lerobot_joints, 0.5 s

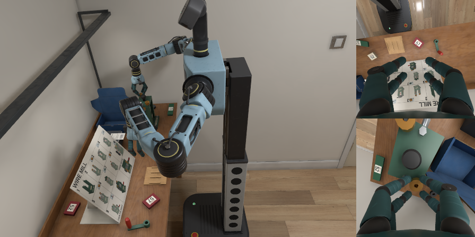R joints 42 72 -55 88 77 -78 -9, 449 -449 1018, 0 0 -100, 93 37 0, 15, tips 19 -16 131, 19 15 131, -19 16 131, -19 -16 131. L joints 60 74 -62 139 -96 96 144, 330 235 1141, -1 0 -100, 16 99 0, 37, tips 19 27 131, 19 -26 131, -19 -26 131, -19 26 131. Torso joints 888. Base. Camera 83 1052 1897, 7 -80 -59, -100 -3 -8
{"right_j1.pos": 42.1, "right_j2.pos": 72.2, "right_j3.pos": -55.4, "right_j4.pos": 88.3, "right_j5.pos": 77.1, "right_j6.pos": -78.0, "right_j7.pos": -8.8, "right_grip.pos": 14, "right_thumb_x.pos": 18.5, "right_thumb_y.pos": -16.0, "right_thumb_z.pos": 130.9, "right_index_x.pos": 18.6, "right_index_y.pos": 15.5, "right_index_z.pos": 131.1, "right_middle_x.pos": -18.6, "right_middle_y.pos": 15.9, "right_middle_z.pos": 131.2, "right_ring_x.pos": -18.6, "right_ring_y.pos": -15.9, "right_ring_z.pos": 130.9, "left_j1.pos": 59.8, "left_j2.pos": 73.6, "left_j3.pos": -62.0, "left_j4.pos": 138.7, "left_j5.pos": -96.3, "left_j6.pos": 95.6, "left_j7.pos": 143.5, "left_grip.pos": 33, "left_thumb_x.pos": 18.6, "left_thumb_y.pos": 26.7, "left_thumb_z.pos": 131.3, "left_index_x.pos": 18.6, "left_index_y.pos": -26.5, "left_index_z.pos": 131.1, "left_middle_x.pos": -18.6, "left_middle_y.pos": -26.3, "left_middle_z.pos": 131.4, "left_ring_x.pos": -18.6, "left_ring_y.pos": 26.4, "left_ring_z.pos": 130.9, "t1.pos": 888.3, "forward.pos": 0.0, "left.pos": 0.0, "turn_left.pos": 0.0}

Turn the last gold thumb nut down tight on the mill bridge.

{"right_j1.pos": 42.9, "right_j2.pos": 72.0, "right_j3.pos": -56.3, "right_j4.pos": 87.9, "right_j5.pos": 77.2, "right_j6.pos": -78.1, "right_j7.pos": -80.4, "right_grip.pos": 14, "right_thumb_x.pos": 18.3, "right_thumb_y.pos": -16.2, "right_thumb_z.pos": 131.1, "right_index_x.pos": 18.6, "right_index_y.pos": 15.4, "right_index_z.pos": 131.1, "right_middle_x.pos": -18.6, "right_middle_y.pos": 16.3, "right_middle_z.pos": 130.8, "right_ring_x.pos": -18.6, "right_ring_y.pos": -16.0, "right_ring_z.pos": 130.2, "left_j1.pos": 59.8, "left_j2.pos": 73.6, "left_j3.pos": -62.0, "left_j4.pos": 138.7, "left_j5.pos": -96.3, "left_j6.pos": 95.6, "left_j7.pos": 143.5, "left_grip.pos": 33, "left_thumb_x.pos": 18.6, "left_thumb_y.pos": 26.7, "left_thumb_z.pos": 131.3, "left_index_x.pos": 18.6, "left_index_y.pos": -26.1, "left_index_z.pos": 130.8, "left_middle_x.pos": -18.6, "left_middle_y.pos": -26.6, "left_middle_z.pos": 131.5, "left_ring_x.pos": -18.6, "left_ring_y.pos": 25.6, "left_ring_z.pos": 131.4, "t1.pos": 888.3, "forward.pos": -0.1, "left.pos": 0.0, "turn_left.pos": 0.0}
